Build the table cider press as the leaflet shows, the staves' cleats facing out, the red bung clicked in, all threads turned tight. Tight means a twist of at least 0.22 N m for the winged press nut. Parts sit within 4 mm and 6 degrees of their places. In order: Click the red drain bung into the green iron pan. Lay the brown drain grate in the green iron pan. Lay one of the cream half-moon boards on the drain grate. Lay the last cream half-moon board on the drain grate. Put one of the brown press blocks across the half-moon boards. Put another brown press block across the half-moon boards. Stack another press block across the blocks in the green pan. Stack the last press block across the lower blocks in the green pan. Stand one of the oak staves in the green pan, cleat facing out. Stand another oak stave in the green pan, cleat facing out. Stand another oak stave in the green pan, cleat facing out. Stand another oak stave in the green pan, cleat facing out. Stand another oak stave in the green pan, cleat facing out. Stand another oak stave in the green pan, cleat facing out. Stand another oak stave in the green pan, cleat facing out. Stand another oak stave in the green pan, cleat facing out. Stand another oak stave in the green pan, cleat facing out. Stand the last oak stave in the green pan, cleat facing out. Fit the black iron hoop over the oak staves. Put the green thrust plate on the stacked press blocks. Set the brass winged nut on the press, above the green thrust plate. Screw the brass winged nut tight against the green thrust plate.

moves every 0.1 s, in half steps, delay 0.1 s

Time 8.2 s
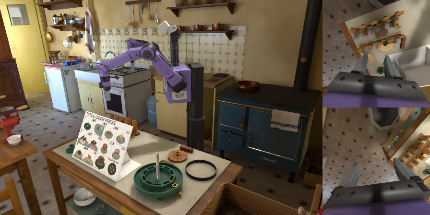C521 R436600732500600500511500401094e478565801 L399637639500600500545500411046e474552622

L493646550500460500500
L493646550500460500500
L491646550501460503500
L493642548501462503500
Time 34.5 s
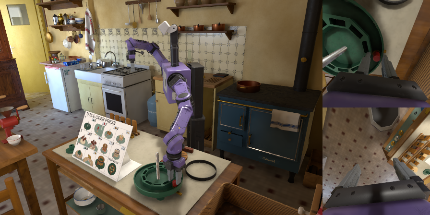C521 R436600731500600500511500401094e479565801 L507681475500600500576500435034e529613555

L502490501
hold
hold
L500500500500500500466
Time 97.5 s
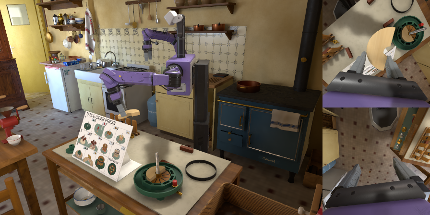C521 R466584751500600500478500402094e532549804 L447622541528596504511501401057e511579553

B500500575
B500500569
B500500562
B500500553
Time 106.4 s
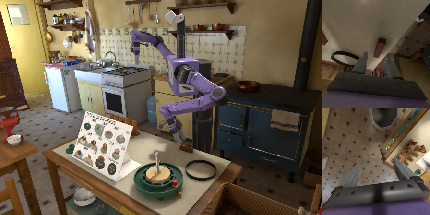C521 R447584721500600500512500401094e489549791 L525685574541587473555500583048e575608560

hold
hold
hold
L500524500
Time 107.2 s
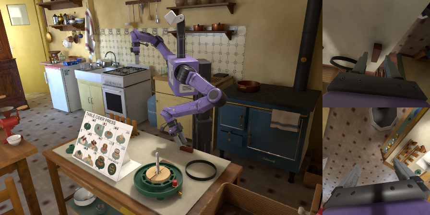C521 R447584721500600500512500401094e489549791 L525693575541586471557500582048e571610558

hold
hold
hold
hold
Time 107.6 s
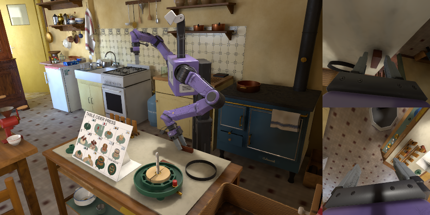C521 R447584721500600500512500401094e489549791 L525697574541586471557500582048e570611557

L500500500500500500460
L500500500500500500460
L500500500500500500464
hold
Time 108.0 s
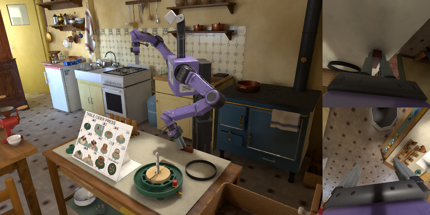C521 R447584721500600500512500401094e489549791 L525697574541587471557500582023e570611557

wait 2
L497464489500484500500e517492507
L494430473500466500500e530482511
L487410441500430500500e532478512
L479412412500400500500e516476503
L471418390501374498500e493470487
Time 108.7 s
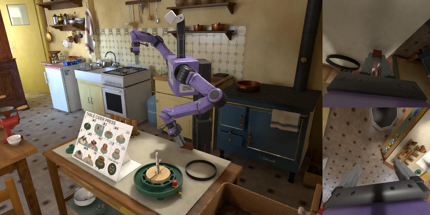C521 R447584721500600500512500401094e489549791 L524689571544587478544500590023e574609559

L464424380500362500500e481466479
L457426376500358500500e472466475
L453426374498358499500
L451426376498358499500
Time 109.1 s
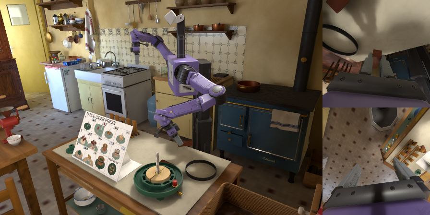C521 R447584721500600500512500401094e489549791 L519675551547587517466500594023e572603556

L449426373498358499500
L448428371499358502500
L447428366499358502500
L446430364499358502500
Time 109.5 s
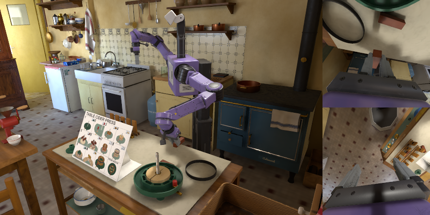C521 R447584721500600500512500401094e489549791 L511664531521587545410500543023e566598552

L445430359498358499500
L446430357498358499500
L448438358498360499500
L456478373498378499500
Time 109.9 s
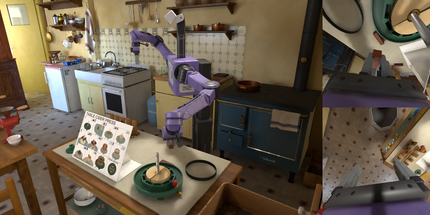C521 R447584721500600500512500401094e489549791 L502653509483587547406500467023e560595549

L468528396500402500500
L482580431498436499500
L490612463498466499500
L498622485
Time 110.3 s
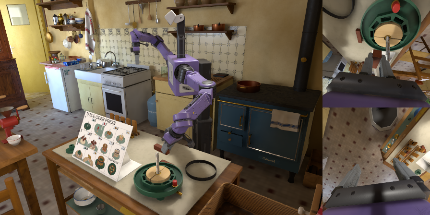C521 R447584721500600500512500401094e489549791 L497654494463586535432501426023e556595548

L503612497e463518491
L504580499
hold
hold
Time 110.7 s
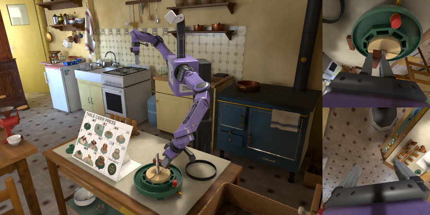C521 R447584721500600500512500401094e489549791 L496672492461586532437500422023e551597547

hold
hold
hold
L499510502
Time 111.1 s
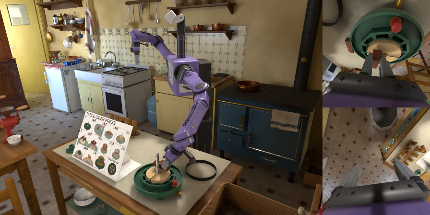C521 R447584721500600500512500401094e489549791 L497674492461587532437500422023e550597547

L499518502
L499524502
L500524500
hold
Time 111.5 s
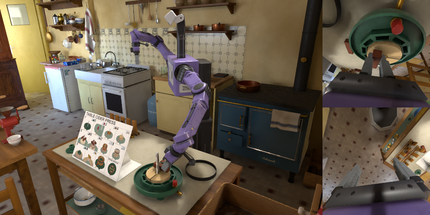C521 R447584721500600500512500401094e489549791 L496676492461587532437500423023e549597546

hold
hold
hold
hold
L503502499500500500511
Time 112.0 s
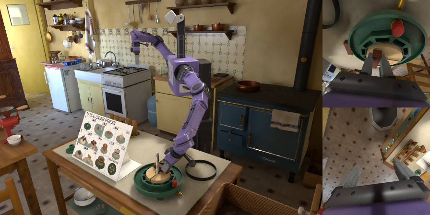C521 R447584721500600500512500401094e489549791 L497678492461586532437500422023e547597546

hold
hold
hold
hold
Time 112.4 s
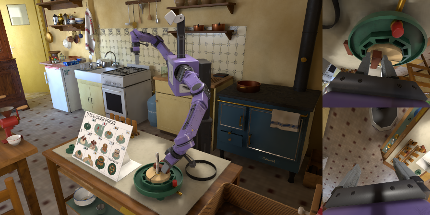C521 R447584721500600500512500401094e489549791 L497678492461586532437500422034e547597546

hold
L497466501
L497430501500500500514
L500392500
L502372501
L502364507497500497500
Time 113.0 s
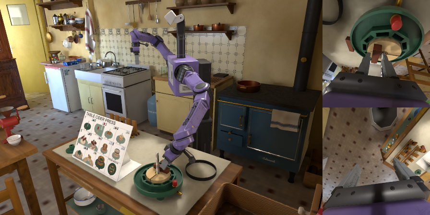C521 R447584721500600500512500401094e489549791 L496668492461586532437500422034e554597548

L500370521494502492500
L495418555482502478500
L493476588471504464500
L490540612464504455500
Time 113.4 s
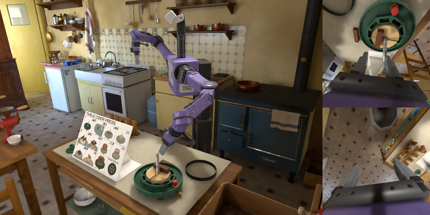C521 R447584721500600500512500401094e489549791 L496650497466590527437500423048e564595551

L490580618462504455500
L491606617463504457500
L490618612463506457500
L491622610465506458500
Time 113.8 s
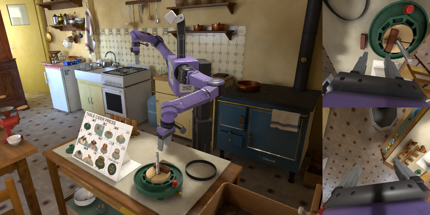C521 R447584721500600500512500401094e489549791 L495662515491599508435500424048e570592554

L491620608464506460500
L492606598467504465500
L495588584472504470500
L495558557481502479500
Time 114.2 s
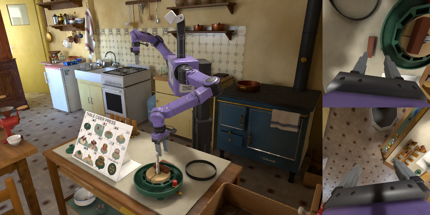C521 R447584721500600500512500401094e489549791 L493680531513599489433500426048e560590549

L499532531
hold
hold
hold
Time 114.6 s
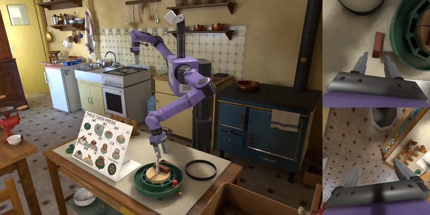C521 R447584721500600500512500401094e489549791 L493686536519597483433500426048e555591547

hold
L498522499500498500500
L498544499500496500500
L498564499
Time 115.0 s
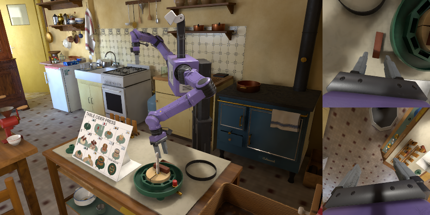C521 R447584721500600500512500401094e489549791 L493687536519597483433500426048e553591547

L500564500500496500500
L500548500
hold
hold
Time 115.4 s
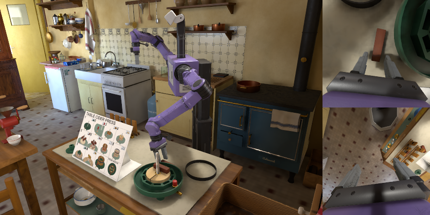C521 R447584721500600500512500401094e489549791 L493696536520597483435500424048e549592546

hold
hold
L500500500500500500460
L500500500500500500460
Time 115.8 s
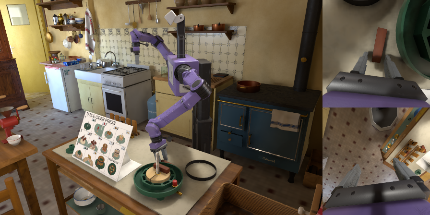C521 R447584721500600500512500401094e489549791 L493697537520597483435500424048e548592546

L500500500500500500461
hold
hold
hold
L500466500
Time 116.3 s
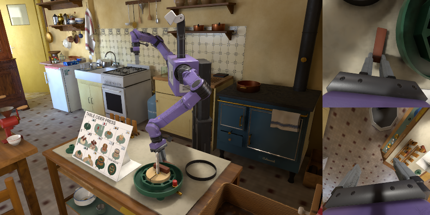C521 R447584721500600500512500401094e489549791 L493697537520597483435500424023e548592546

L498432499
L495396490
L491378476
L482372450
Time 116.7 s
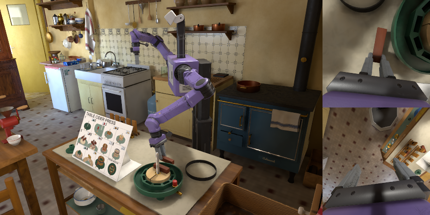C521 R447584721500600500512500401094e489549791 L492685535519597483435500424023e555591547

L473372427
L468376408500498500500
L462378400
L463378396
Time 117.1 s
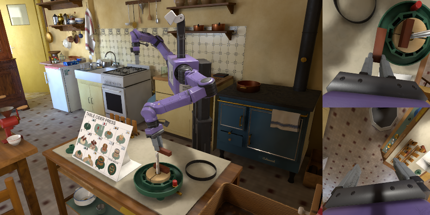C521 R447584721500600500512500401094e489549791 L488665523519597483435500424023e557591548

L461380396
L459386389498498499500
L457404384
L457446384
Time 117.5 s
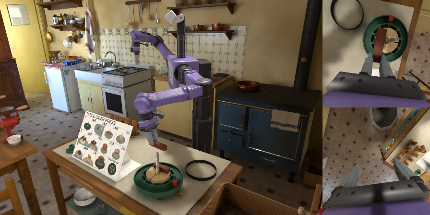C521 R447584721500600500512500401094e489549791 L481647506520597484436500423023e548590546

L462496394498498499500
L471552424
L485594455
L495620482
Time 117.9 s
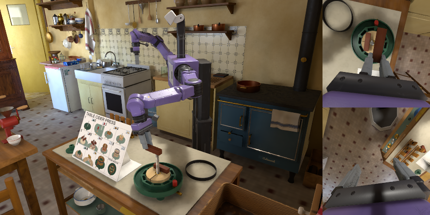C521 R447584721500600500512500401094e489549791 L476650492520597484437501422023e536590545

L502628494
L503624499
L502608501
L502574501
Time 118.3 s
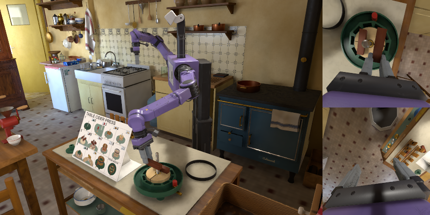C521 R447584721500600500512500401094e489549791 L476667491520597484437500423023e533591545

L502540501
hold
hold
hold
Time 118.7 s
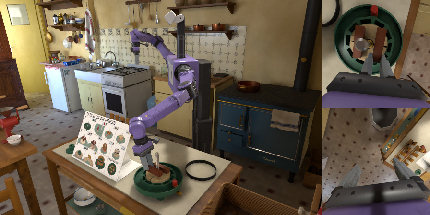C521 R447584721500600500512500401094e489549791 L476674491520597483437500423023e530593545

hold
L500510500501500498500
L500518500501498498500
L500524500
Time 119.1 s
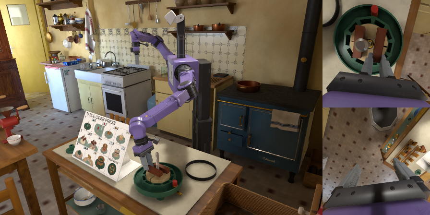C521 R447584721500600500512500401094e489549791 L476676491520596483437500423023e529593545

L500524500
hold
hold
L499502502
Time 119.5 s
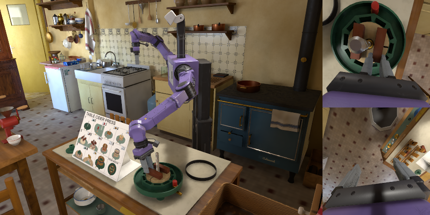C521 R447584721500600500512500401094e489549791 L476679491521596484437500422023e528594545

hold
hold
L500502500501500498511
hold
hold
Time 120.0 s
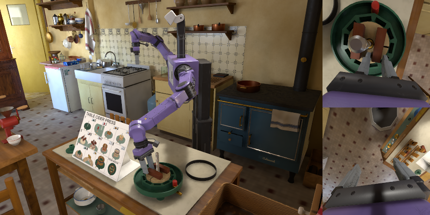C521 R447584721500600500512500401094e489549791 L476679491521596484437501422034e527594545

hold
hold
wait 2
L500468500
L500434500
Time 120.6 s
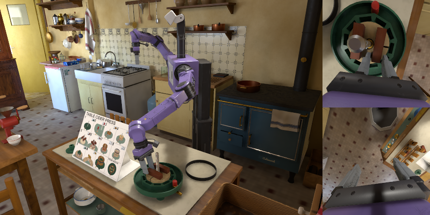C521 R447584721500600500512500401094e489549791 L476679491522596484437501422034e527594545

L500400500
L499382502
L497374510
L490372520501500503500
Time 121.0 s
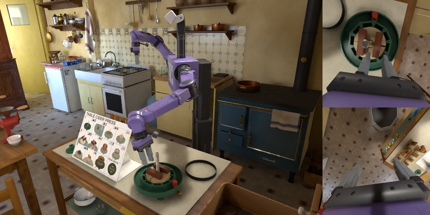C521 R447584721500600500512500401094e489549791 L476662491521596484437501422034e533591545

L477378547503500503500
L462388574505500506500
L450398600506500506500
L441404614506500508500
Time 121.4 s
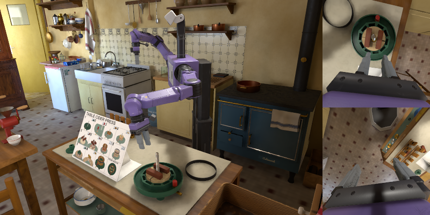C521 R447584721500600500512500401094e489549791 L471643501518597485437500422034e537589545

L439412621508500509500
L435418627508500509500
L434434632510500509500
L429450639510500509500
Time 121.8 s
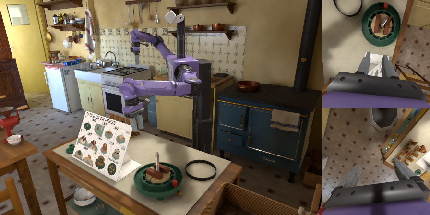C521 R447584721500600500512500401094e489549791 L463631517514598488437499422034e536588545

L428470645512500510500
L426484649511500512500
L426494649511500512500e449494503
L426498649511500512500e444496506
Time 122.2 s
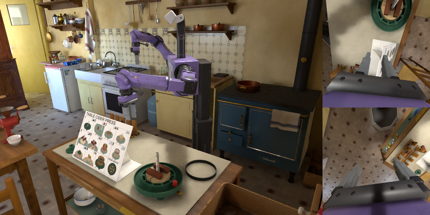C521 R447584721500600500512500401094e489549791 L452626539508599493437499422034e531586545

L426504649511500512500
L430512644510500509500
L445536617508500509500
L461558584
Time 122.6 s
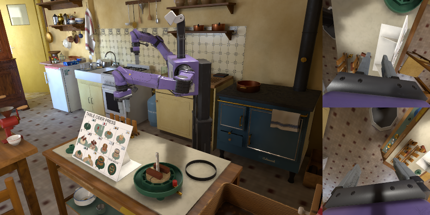C521 R447584721500600500512500401094e489549791 L439627564502600498437499422034e519585547

L479554548505500504500
L491536522
hold
hold
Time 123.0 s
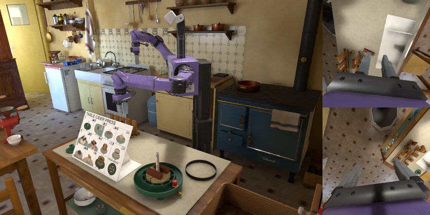C521 R447584721500600500512500401094e489549791 L437634570500600500437500422034e517586547

hold
hold
B500500498
B500500490
B500500478
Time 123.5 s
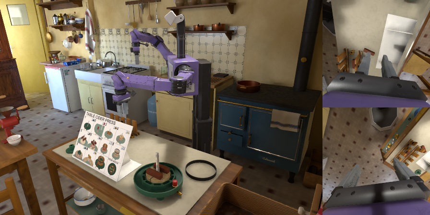C521 R447584721500600500512500401094e489549791 L437634570500600500437500422034e517586547

L497500503 B500500464
R501500504 B500500453
B500500443
R501500504 L499498504 B500500435
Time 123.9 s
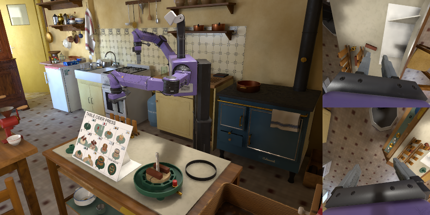C521 R452584731500600500501500400094e504549798 L425635582500600500429500429034e499586552

R501500503 L499498502500502500500 B500500428
B500500423
B500500419
R501500503 L501500503 B500500417
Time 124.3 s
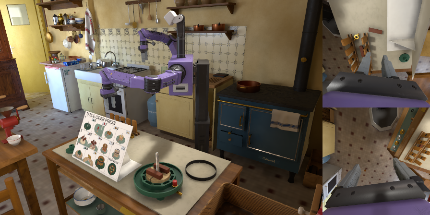C521 R463584747500600500483500401094e523549803 L409634606500600500417500444034e480586561

B500500417
B500500419
B500500423
B500500429
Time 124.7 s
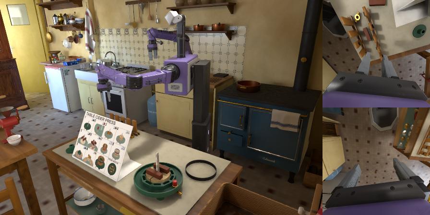C521 R483584767500600500458500409094e559549804 L394634644500600500405500468034e448586585

B500500437
B500500446
R499500497 L499500497 B500500456
B500500467
